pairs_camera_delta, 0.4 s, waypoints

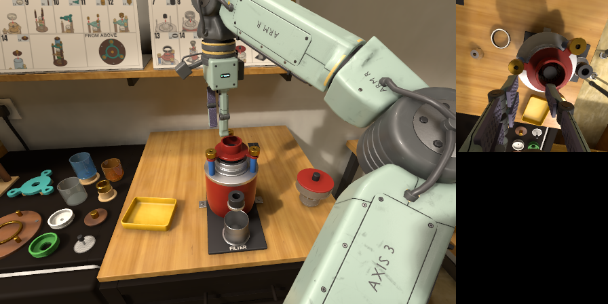R -16 -65 507, 1 81 58, 29 56 -78, 38. Base. Head -1 35. Camera 476, 0 -82 -57

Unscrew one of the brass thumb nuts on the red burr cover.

position x=-20 y=+33 z=-45 rotation rx=-0.5 ry=+0.8 rz=+1.2 | head pan=-0.1 tilt=+0.0
